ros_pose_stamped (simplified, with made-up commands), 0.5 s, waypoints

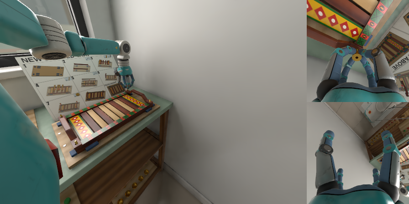R 444 -61 394, 0 0 -100, 0 100 0, 126, tips 0 -73 123, 72 0 123, 0 72 123, -72 0 123. L 474 579 76, -2 0 -100, -96 27 2, 17, tips 0 12 121, 15 0 122, 0 -18 121, -15 0 122. Base. Head 42 32. Camera 143 60 330, 63 57 -53, 67 -74 0
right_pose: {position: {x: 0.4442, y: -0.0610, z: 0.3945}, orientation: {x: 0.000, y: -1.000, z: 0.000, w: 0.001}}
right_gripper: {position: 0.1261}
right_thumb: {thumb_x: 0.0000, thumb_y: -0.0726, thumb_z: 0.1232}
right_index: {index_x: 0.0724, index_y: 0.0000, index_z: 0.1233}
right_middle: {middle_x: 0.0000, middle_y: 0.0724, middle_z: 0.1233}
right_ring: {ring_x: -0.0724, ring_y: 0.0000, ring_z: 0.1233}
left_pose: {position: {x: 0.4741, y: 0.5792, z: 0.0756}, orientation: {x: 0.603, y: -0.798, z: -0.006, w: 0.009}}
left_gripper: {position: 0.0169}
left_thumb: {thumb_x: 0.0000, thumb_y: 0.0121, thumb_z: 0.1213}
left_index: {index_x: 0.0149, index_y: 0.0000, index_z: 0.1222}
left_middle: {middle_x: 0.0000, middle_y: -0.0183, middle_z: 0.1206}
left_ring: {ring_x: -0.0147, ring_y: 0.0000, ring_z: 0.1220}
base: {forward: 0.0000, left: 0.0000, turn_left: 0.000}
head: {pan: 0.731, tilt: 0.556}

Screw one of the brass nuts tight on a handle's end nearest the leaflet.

right_pose: {position: {x: 0.4440, y: -0.0611, z: 0.3945}, orientation: {x: 0.000, y: -1.000, z: 0.000, w: 0.000}}
left_pose: {position: {x: 0.4801, y: 0.5826, z: 0.0692}, orientation: {x: 0.603, y: -0.798, z: -0.006, w: 0.009}}
left_gripper: {position: 0.0023}
left_thumb: {thumb_x: 0.0000, thumb_y: 0.0010, thumb_z: 0.1153}
left_index: {index_x: -0.0041, index_y: -0.0050, index_z: 0.1112}
left_middle: {middle_x: 0.0010, middle_y: 0.0017, middle_z: 0.1096}
left_ring: {ring_x: 0.0043, ring_y: -0.0050, ring_z: 0.1110}
